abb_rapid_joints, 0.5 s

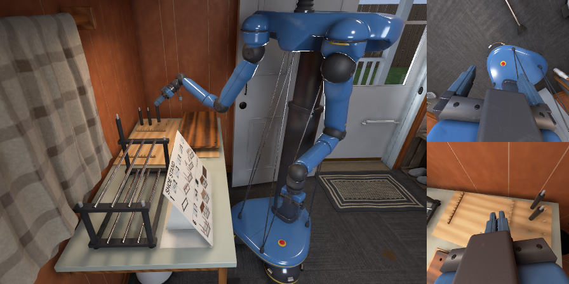R joints 71 24 94 41 -83 -47, 408 -715 996, 76 -21 -61, -27 -96 0, 7. L joints 6 -31 115 0 -83 0, 232 231 713, 0 0 -100, 10 -100 0, 94. Torso joints 675. Base. Camera 995 657 1549, -52 -69 -50, -79 61 -1
T_ROB_R: MoveAbsJ [70.7,23.6,93.6,40.6,-82.9,-47.4], vmax, fine, tool0;
T_ROB_R: g_MoveTo 6.8;
T_ROB_L: MoveAbsJ [5.7,-31.5,114.6,-0.1,-83.3,-0.1], vmax, fine, tool0;
T_ROB_L: g_MoveTo 94.0;
Set_torso [675.4];
Set_base [0.0,0.0,0.0];

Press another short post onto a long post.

T_ROB_R: MoveAbsJ [60.9,16.8,112.6,38.2,-90.7,-37.6], vmax, fine, tool0;
T_ROB_R: g_MoveTo 0.0;
T_ROB_L: MoveAbsJ [5.8,-31.5,114.6,0.0,-83.3,-0.1], vmax, fine, tool0;
Set_base [0.0,-0.1,0.0];
